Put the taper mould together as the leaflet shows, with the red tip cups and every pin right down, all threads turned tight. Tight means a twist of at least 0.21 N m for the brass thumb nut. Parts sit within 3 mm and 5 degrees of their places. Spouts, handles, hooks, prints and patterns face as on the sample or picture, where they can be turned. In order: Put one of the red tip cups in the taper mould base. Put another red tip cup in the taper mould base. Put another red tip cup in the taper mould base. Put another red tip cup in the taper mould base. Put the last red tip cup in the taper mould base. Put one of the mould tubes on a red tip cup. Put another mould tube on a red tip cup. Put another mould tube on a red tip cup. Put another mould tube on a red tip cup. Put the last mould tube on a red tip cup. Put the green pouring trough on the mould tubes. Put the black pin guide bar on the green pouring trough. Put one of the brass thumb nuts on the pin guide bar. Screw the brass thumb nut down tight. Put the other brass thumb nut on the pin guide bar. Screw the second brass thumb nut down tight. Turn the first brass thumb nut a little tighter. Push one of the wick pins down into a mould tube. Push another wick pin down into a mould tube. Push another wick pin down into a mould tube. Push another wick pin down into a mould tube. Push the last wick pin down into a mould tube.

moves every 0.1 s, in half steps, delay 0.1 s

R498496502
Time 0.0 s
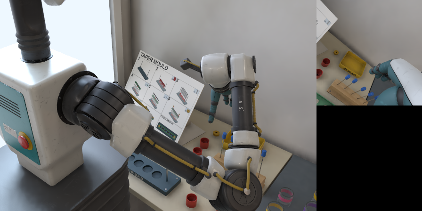C534 R551647463500600500560500580096t515488623i521606624m504606625r487607622l472604602e543641378

hold
R496498502
R492498503502502502500
R490498503503502506500
R488498503505504507500
R486498504507504509500
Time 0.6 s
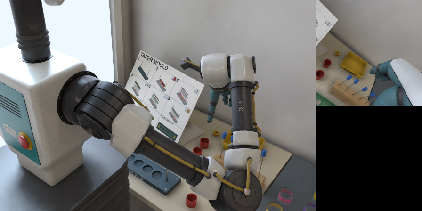C534 R550647463497600502561500579096t515488623i521606624m504606625r487607622l472604602e543641377

R482498504508506513500
R480498504508506515500
R479500506510508519500
R477498507510510521500
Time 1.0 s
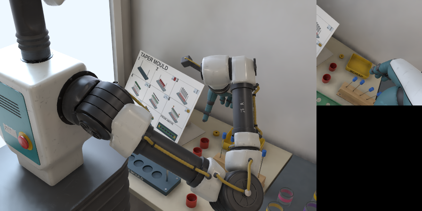C534 R546647464488599508564502577096t515488623i521606624m504606625r487607622l472604602e543640374

R475496507513512525500
R471494507513512527500
R468494506514514531500
R465490508514516535500
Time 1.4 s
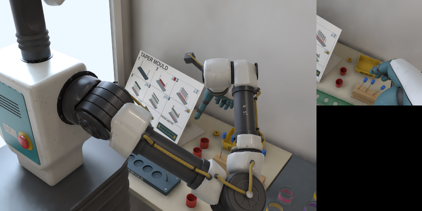C534 R541647466472594518569507572096t515488623i521606624m504606625r487607622l472604602e543637370

R465488508512518539500
R463486508513520543500
R463484508511522547500
R461478508512524551500
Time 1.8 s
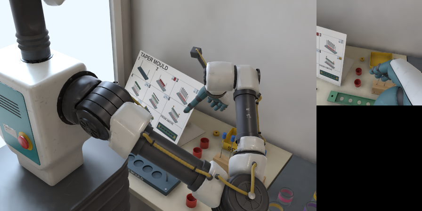C534 R533644467450581530574522563096t515488623i521606624m504606625r487607622l472604602e542634365

R459474509510526555500
R461470510509528559500
R461468510507530564500
R463462512506532568500
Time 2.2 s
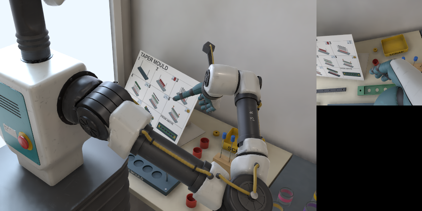C534 R525638469430555546571547552096t515488623i521606624m504606625r487607622l472604602e542630361

R465460512502534574500
R469456514499534581500
R473454513496534587500
R479450514492536591500
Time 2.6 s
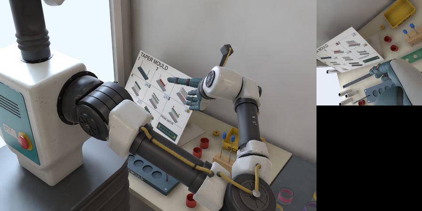C534 R519629471424516563548579538096t515488623i521606624m504606625r487607622l472604602e542627357

R485448514489536598500
R489450513486534604500
R497452512482532611500
R503454512477530617500
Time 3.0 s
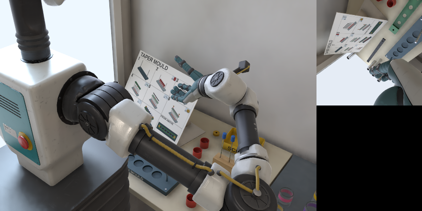C534 R518618474444477579493597524096t515488623i521606624m504606625r487607622l472604602e540625354

R511458511474528622500
R519466510472524624500
R525474509472520624500
R531482507470516628500
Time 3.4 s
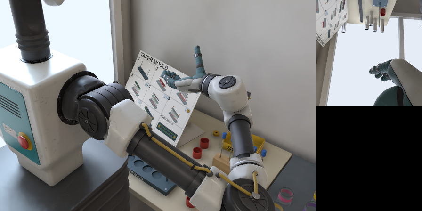C534 R524611475485464592426566514096t515488623i521606624m504606625r487607622l472604602e538627352

R535490504470510628500
R539500504469508630500
R541508503471504630500
R540516501471502632500
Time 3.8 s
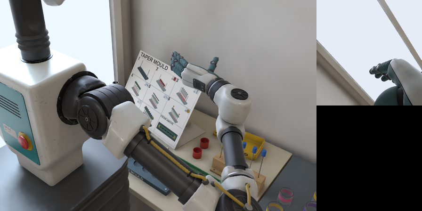C534 R532612475515486598401490513096t515488623i521606624m504606625r487607622l472604602e534633350

R542522501475498632500
R542528501477498633500e467540492
R544534501483498631500e463546494
R542542501484498629500e461546496
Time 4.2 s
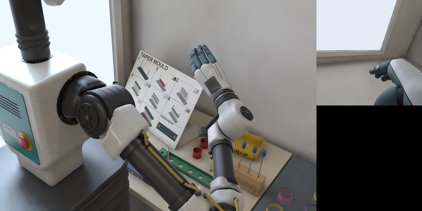C534 R541618475512515598444419519096t515488623i521606624m504606625r487607622l472604602e528641349

R543552505486500626500e456558501
R540562514485502618500e451560510
R533572522483506601500e454562519
R524576532477508579500
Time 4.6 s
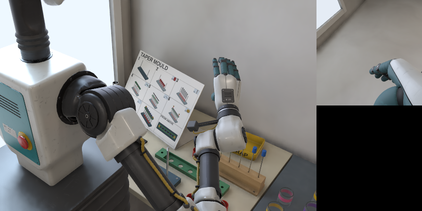C534 R548631476495528596517406529096t515488623i521606624m504606625r487607622l472604602e519652350

R512570537472506554500
R502564538466502534500
R494560535464498518500
R487558530463496510500
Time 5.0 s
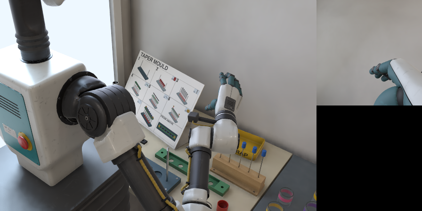C534 R549644482487545588543422546096t515488623i521606624m504606625r487607622l472604602e515661357

R483554526462492502500
R478548521464488498500
R476544517465484496500
R471540511465482496500
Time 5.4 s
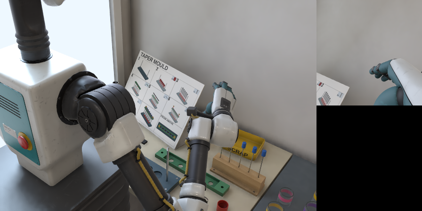C534 R545655485481564575539435565096t515488623i521606624m504606625r487607622l472604602e514665364

R467536508467480494500
R464530504469478493500
R464528502471476493500
R464524498473474493500
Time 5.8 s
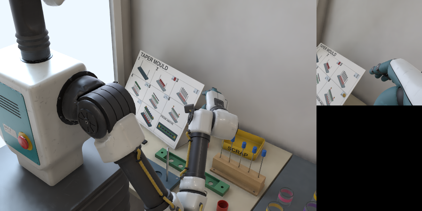C534 R539662485474578557526449582096t515488623i521606624m504606625r487607622l472604602e514668371

R463520494475474493500
R463516492479474492500
R463514490481474492500
R465512490481472492500
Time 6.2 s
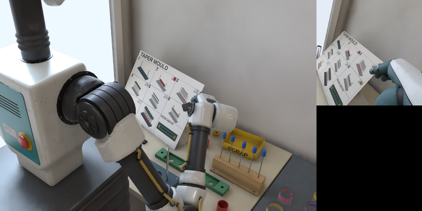C534 R532667483470587540509461592096t515488623i521606624m504606625r487607622l472604602e514670377

R466508488483472492500
R472506487485474492500
R474504487485474494500
R476502487487476493500
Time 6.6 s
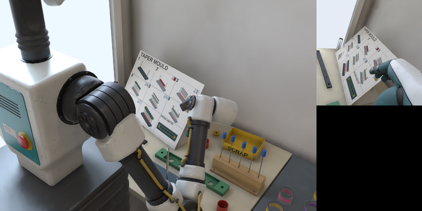C534 R526669480469592525490471595096t515488623i521606624m504606625r487607622l472604602e514671383

R476502487489476493500
R478500486489478493500
R480500486491480495500
R485498488491482495500
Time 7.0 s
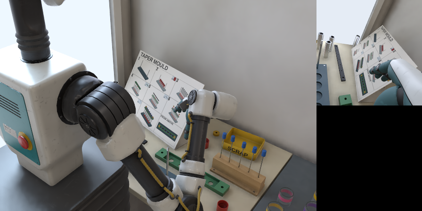C534 R523670476470595514475479594096t515488623i521606624m504606625r487607622l472604602e515671387

R487498489493484495500
R489498491493486495500
R491498491496488496500
R491498493496490496500
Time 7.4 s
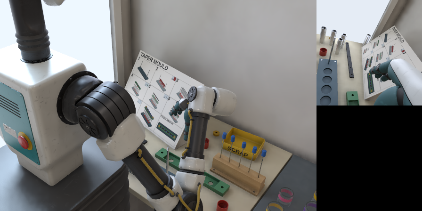C534 R521670474472596507465483592096t515488623i521606624m504606625r487607622l472604602e515671390

R493498495498492498500
R494498499498494498500
hold
R498496500
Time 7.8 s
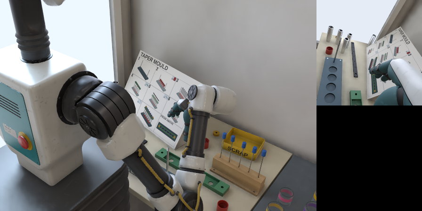C534 R520670473473596504461485591096t515488623i521606624m504606625r487607622l472604602e515671391

hold
hold
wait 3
R496498502
R494496503
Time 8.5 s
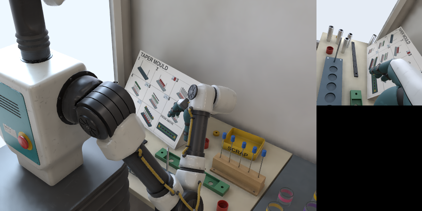C534 R520670473473596504461485591096t515488623i521606624m504606625r487607622l472604602e515671391

hold
hold
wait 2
Rr500498500
Ri501500500m501500500r500475500l501490505
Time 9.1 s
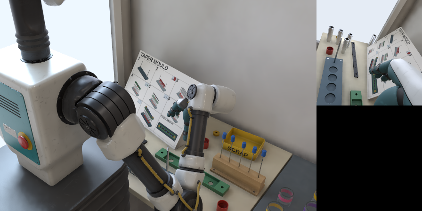C534 R520670473473596504461485591096t515488623i521606624m504606625r487606622l472604602e515671391

Ri502500500m502500500r501445484l504460505
Ri502500500r502442458l507438483
Rr502464447l506449456
Rr501489464l503477457
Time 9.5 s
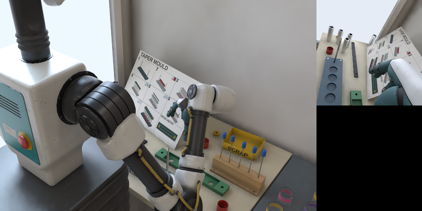C534 R520670473473596504461485591096t515488623i523606624m506606625r489541582l478541586e515671391

Rr501499486l500499477
Rr501500496l500501494
R500500500500502498500t500506501i500491501m500493500l500501496
R507506495498508496500t500512501i500485501m500488500
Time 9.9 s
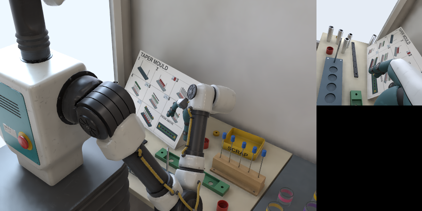C534 R520670473474596505462485591096t515489623i523603625m506605625r490541567l478539562e515672391

R517514488495514494500t500514501i501486500m500488500
R528524481491524491500t500513500i501489500m500488500
R537530476488530487500t500513500i500495500m500488500
R541534471488536485500t500506500i500494500m500489500
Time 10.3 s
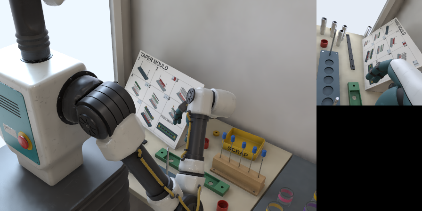C534 R525674470479598503474492596065t515507624i524586625m506588625r491541566l478539560e514671385

R543534469488536485500t500505500i500495500m500495500
R545534469488538487500t500503500i500498500
R547530469486538487500t500513499i499495500m500495499r500500498l501500498
R547528467488538487500t500504500i500497500m500497500r500500499l500500499
